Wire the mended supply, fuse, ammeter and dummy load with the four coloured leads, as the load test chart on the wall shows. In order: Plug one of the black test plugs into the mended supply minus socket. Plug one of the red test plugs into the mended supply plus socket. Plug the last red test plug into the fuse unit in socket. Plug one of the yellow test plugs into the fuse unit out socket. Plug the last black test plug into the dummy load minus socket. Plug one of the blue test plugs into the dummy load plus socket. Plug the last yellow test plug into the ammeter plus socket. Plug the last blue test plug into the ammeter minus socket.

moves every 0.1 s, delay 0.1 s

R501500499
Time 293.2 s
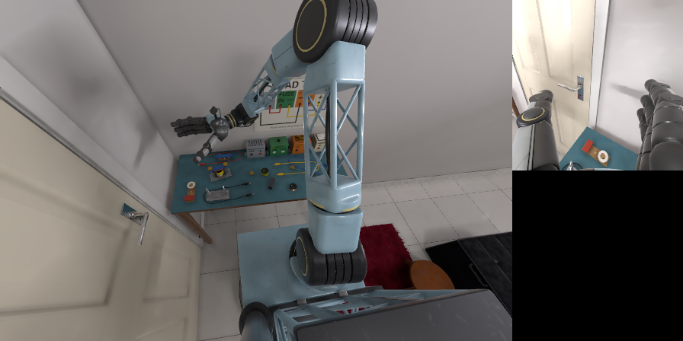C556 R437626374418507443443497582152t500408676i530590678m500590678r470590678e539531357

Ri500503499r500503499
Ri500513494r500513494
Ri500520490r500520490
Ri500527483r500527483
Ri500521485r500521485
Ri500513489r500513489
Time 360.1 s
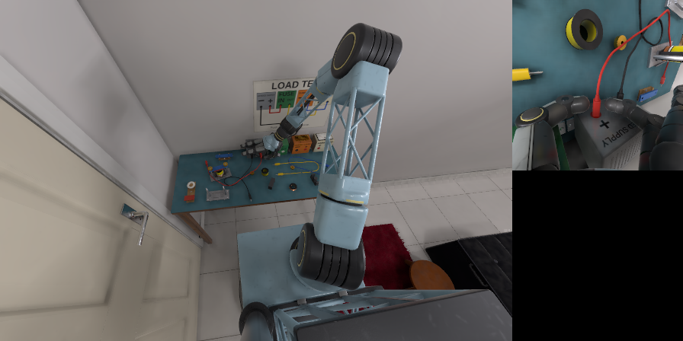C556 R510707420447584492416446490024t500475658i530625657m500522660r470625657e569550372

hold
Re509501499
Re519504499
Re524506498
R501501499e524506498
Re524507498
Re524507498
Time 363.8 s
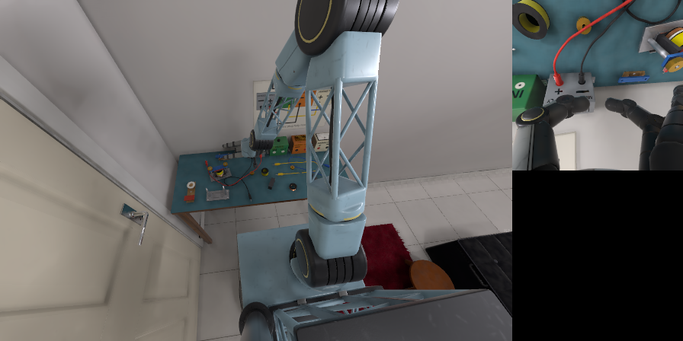C556 R487685413476583550403482483024t500475658i530625657m500522660r470625657e531522344

R446500498499500504500
R446501499499499505500
R445500498498499505500
R446500498498499505500
R452501499496499503500
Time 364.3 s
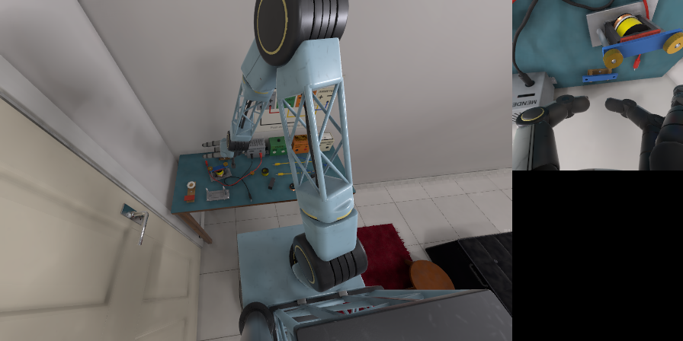C556 R459685412470582548405475483024t500475658i530625657m500522660r470625657e516526343

R463503500493499500500
R473503501490499498500
R477503500489499497500
R477504500488499496500
R476506500485499494500
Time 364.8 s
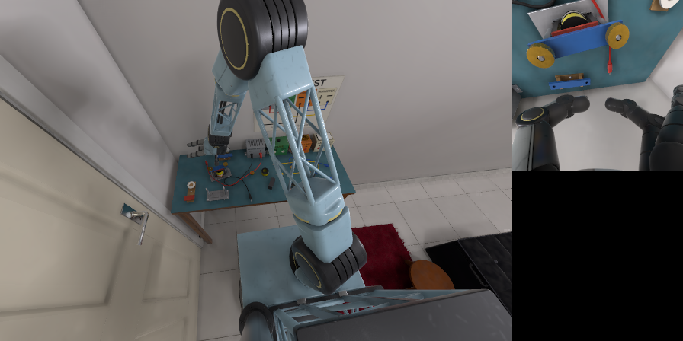C556 R442687412471589535404474486024t500475658i530625657m500522660r470625657e499529338

R477507501483499492500e461517492
R478508501481499491500e471522505
R482515502482499491500e478528517
R482523501483499493500
R487530501488500495500
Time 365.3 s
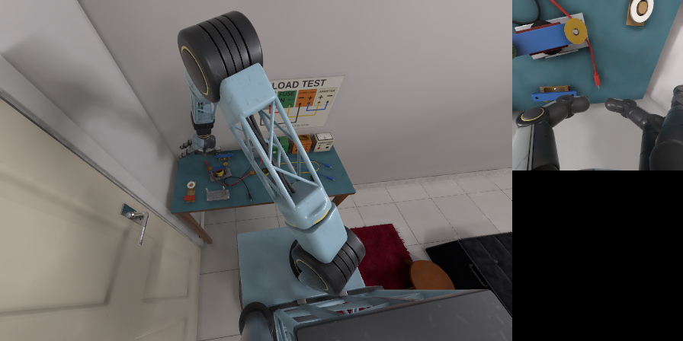C556 R431692412484598507402484490024t500475658i530625657m500522660r470625657e484542342

R493531501494500497500
R499525499498500499500
R501518498
R501510500
R501505499
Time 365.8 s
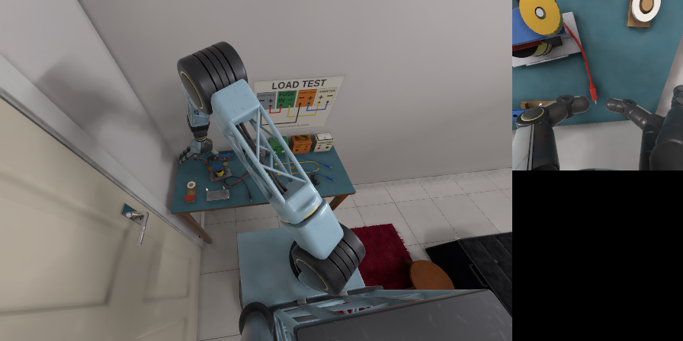C556 R428704412488599498401488491024t500475658i530625657m500522660r470625657e480551348

hold
hold
hold
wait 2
R501502499
R502504499500502500500
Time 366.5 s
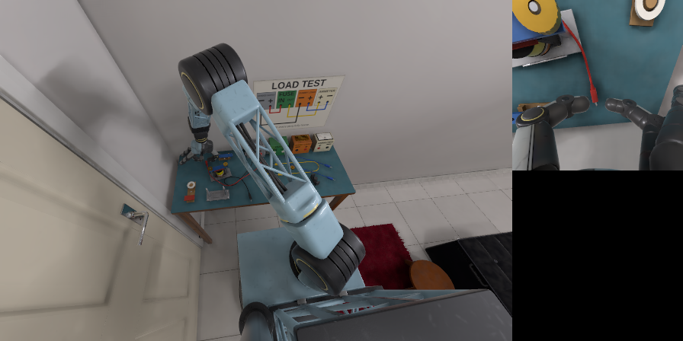C556 R428705412487599498401487491024t500475658i530625657m500522660r470625657e480551348

R502506499
R502506499500502500500
R502506499501502500500
R502505499501502500500
R502505498500502500500
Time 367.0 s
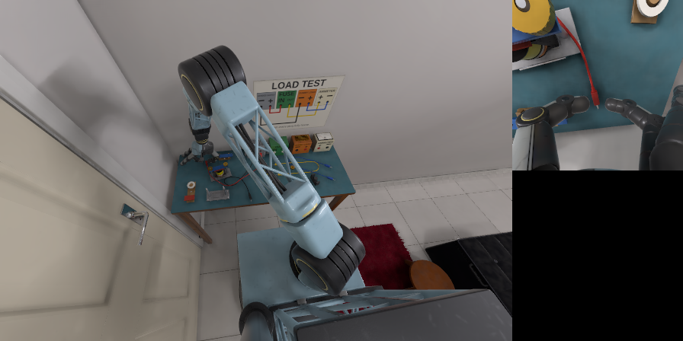C556 R429708412488599499401488495024t500475658i530625657m500522660r470625657e479553349

R502506499500502500500
R502507499
R502506499500501500500
R501506499
R501506500
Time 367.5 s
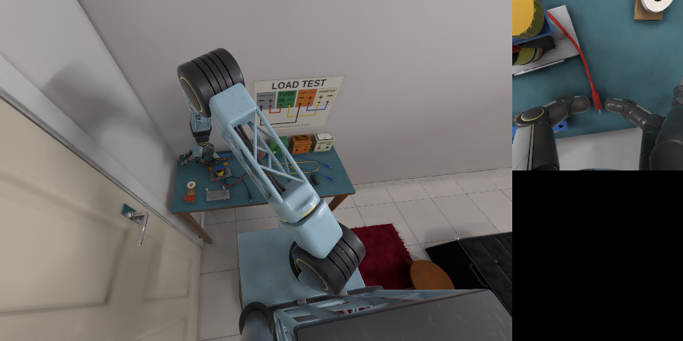C556 R429711412488599499401488497024t500475658i530625657m500522660r470625657e478555350

R501505499
R501504499
R501503499
R501504499
R501500499
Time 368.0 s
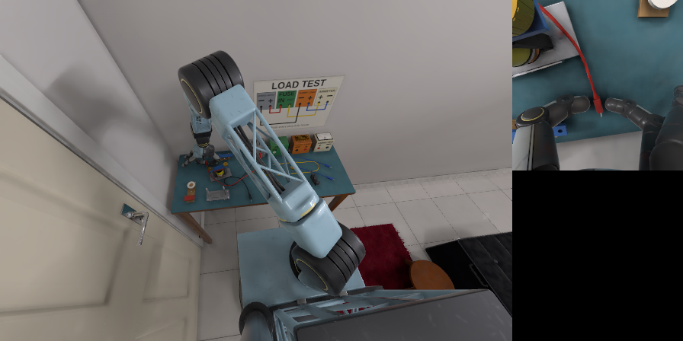C556 R429713412488599499401488497023t500476657i530625657m500522660r470625657e478556350

hold
hold
Rt500500501
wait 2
Rt500504500m500497500
Rt500505500m500495500
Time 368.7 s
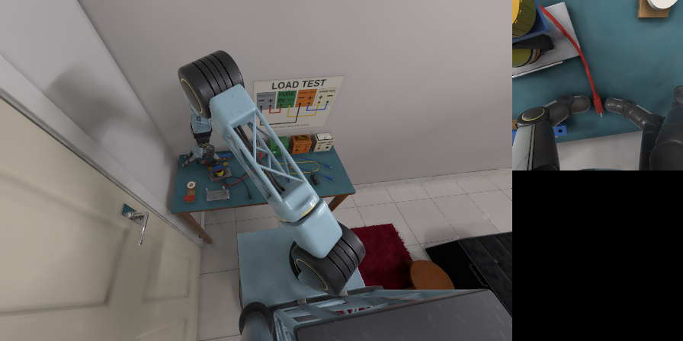C556 R429712412488599499401488497022t500476658i530625657m500522660r470625657e478555350

Rm500495500
Rt500503500m500495500
Rt500503500m500495500
Rt500503500m500495500
Rt500504500m500495500
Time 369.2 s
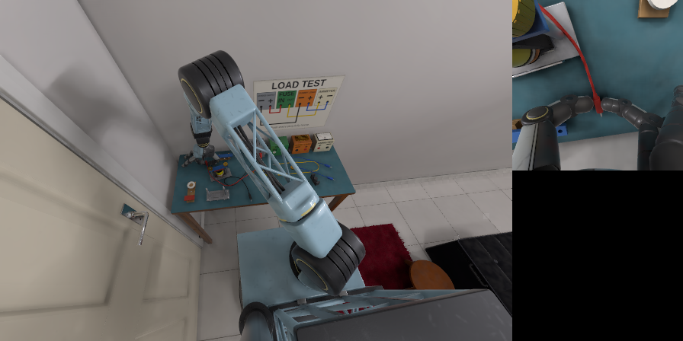C556 R429712412488599499401488497009t500482658i530625657m500514660r470625657e478555350

Rt500499500m500499500
Rt500504497i500497503m500491495r500498502
Rt500510493i500493506m500482488r500494505
Rt500514491i500493506m500477485r500491508
Ri500492506m500479486r500492506
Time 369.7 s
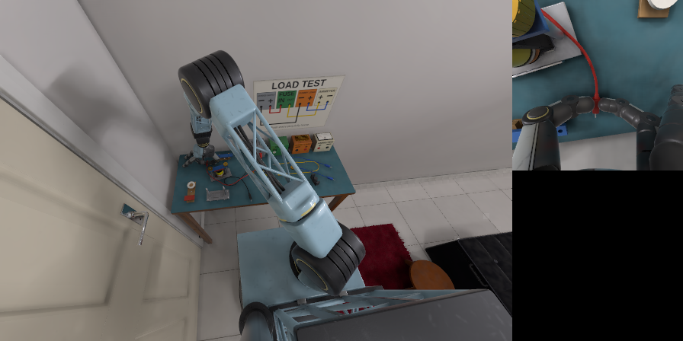C556 R429712412488599499401488497005t500483657i530619662m500511659r470619662e478555350

Rt500515492i500492506m500478486r500492506
R500502500t500516491i500492506r500492506
R500503500i500492505m500477486r500492505
Rt500515491i500492505m500477485r500492505
Ri500492505
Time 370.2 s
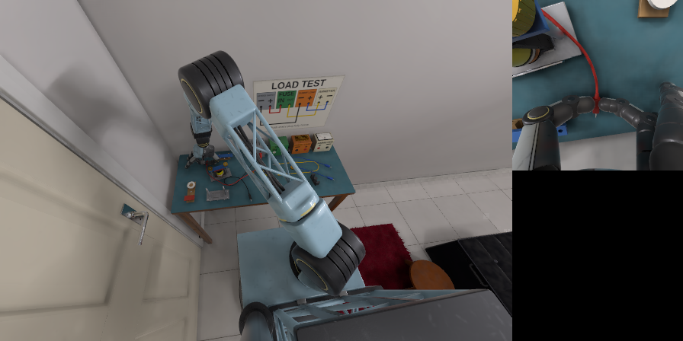C556 R429712412488599499401488497005t500483657i530607670m500511659r470606671e478556350

Ri500492504r500494503
hold
Ri500496502r500495503
Ri500495502r500495502
hold
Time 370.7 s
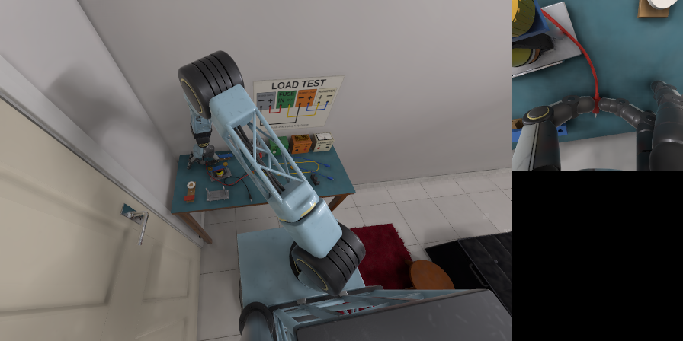C556 R429712412488599499401488497005t500483657i530598675m500511659r470599675e478556350

hold
Ri500515492r500515492
Ri500515492r500515492
Ri500515491r500514491
Ri500514490r500514490
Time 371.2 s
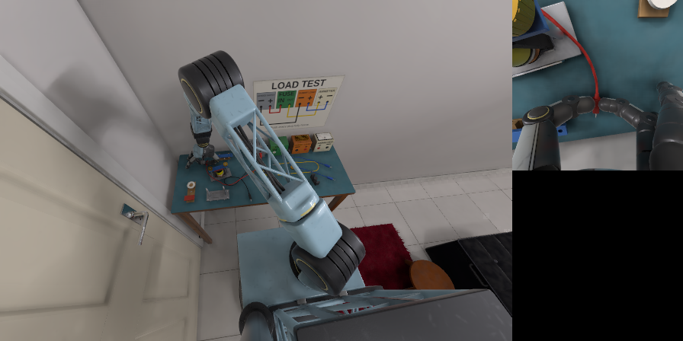C556 R429712412488599499401488497005t500483657i530610668m500511659r470611668e478556350

Ri500514490r500513489
Ri500512490r500511491
Ri500507494
hold
hold
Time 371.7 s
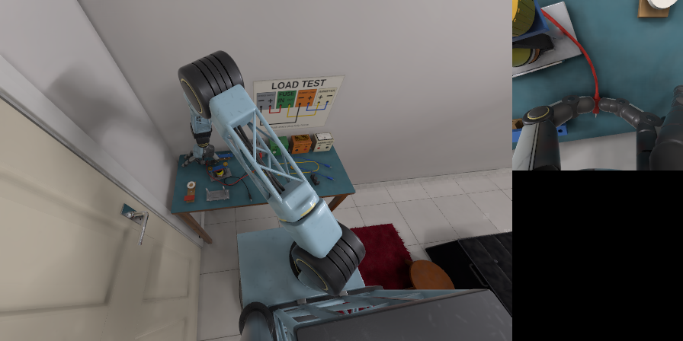C556 R429712412488599499401488497005t500483657i530626656m500511659r470625656e478556350

R501495499
R501486499501500501500
R499474494503500502500
R498466487506499504500
R495462476510500508500
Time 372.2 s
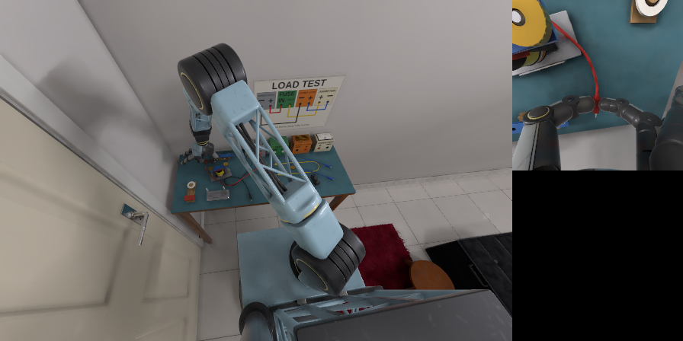C556 R428704410485599503401485496004t500484658i530626656m500511660r470626656e481548345

R494462468514500511500
R492461461517501512500
R491460458519501513500
R493459457519501513500
R500458459517501512500
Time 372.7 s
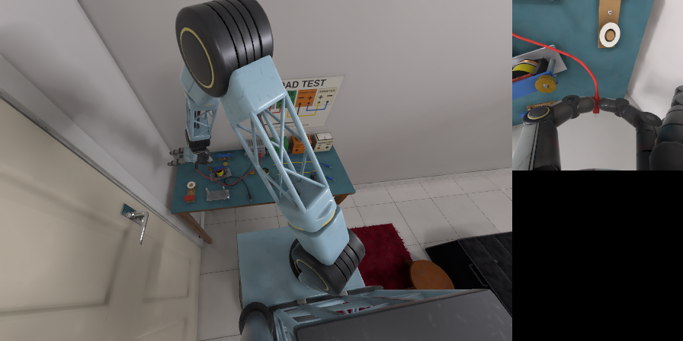C556 R424684392466589531406467491004t500484658i530626656m500511660r470626656e494526329

R513458466512500508500
R526458474506500502500
R537459482502500498500
R540459484500500497500
R536467487499500496500
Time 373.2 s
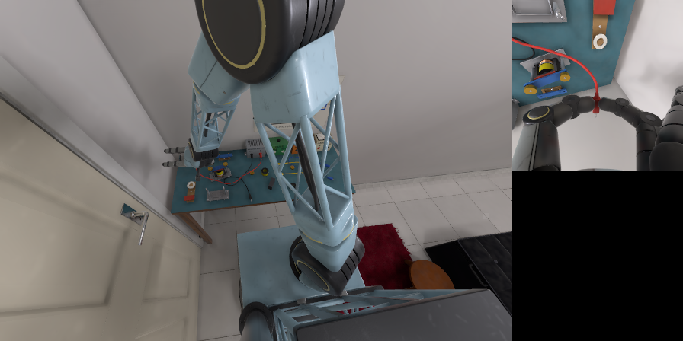C556 R435662380461582541408463486004t500484658i530626656m500511660r470626656e511510308

R528475491
R522480493498500497500
R522482494499500497500
R521481493499500498500
R521483493499500498500
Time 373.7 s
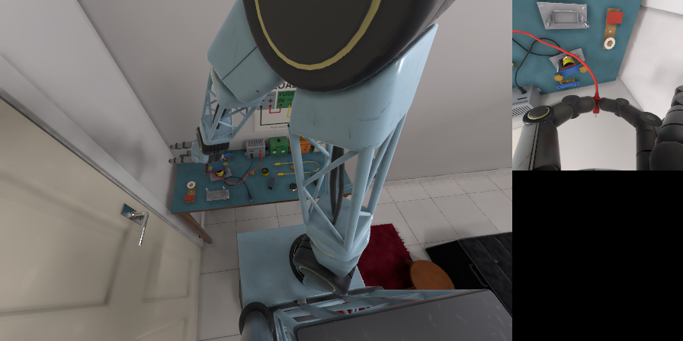C556 R447650375464584540407467486004t500484658i530626656m500511660r470626656e521503293

R521484495499500498500
R520483494500500497500
R520482493500500497500e525493479
R525479492499500497500e537493482
R530475492499500497500
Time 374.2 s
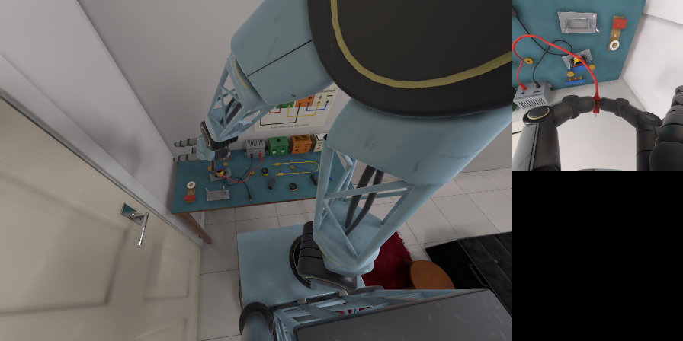C556 R457641371467586539406470486004t500484658i530626656m500511660r470626656e533500282

R534476491499500497500
R541482493499501495500
R551489494498501493500
R558498496497501491500
R559506499496500492500
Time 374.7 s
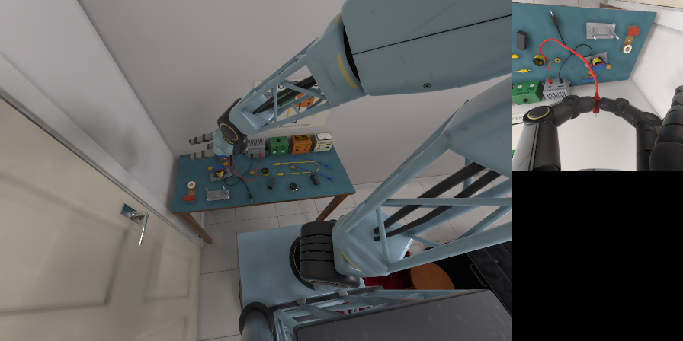C556 R478633368475590537403478487004t500484658i530626656m500511660r470626656e558499278

R556515504495500493500
R550518508495500495500
R535517509495500498500
R519515509496499500500e491499506
R511513510497499501500e485499506
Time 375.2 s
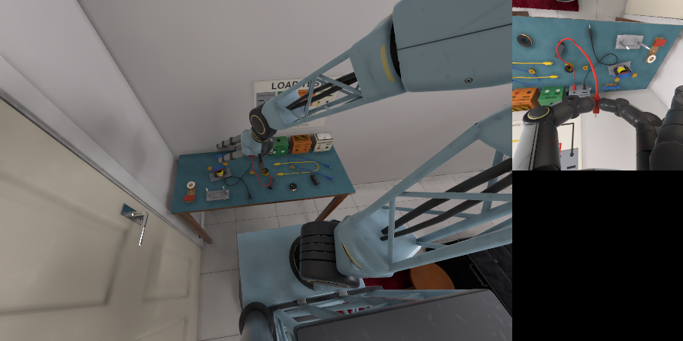C556 R499640371479593529402482488004t500484658i530626656m500511660r470626656e562499280

R511513510498500501500e482499506
R512513509498500502500e480498507
R512513509498499502500e474498506
R511513509497499502500e466500504
R509512508497499502500e458501503
